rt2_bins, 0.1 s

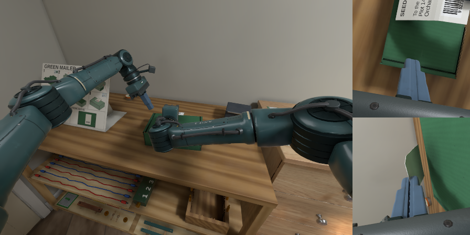R 577 150 141, 96 11 -26, -26 -2 -96, 0. L 624 274 136, 5 -43 -90, -99 -12 0, 0. Base. Head 15 33. Camera 116 23 433, 81 21 -54, 25 -97 0

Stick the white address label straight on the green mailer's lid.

0 126 128 122 128 128 128 254 128 128 128 128 128 128 254 128 128 128 128 128
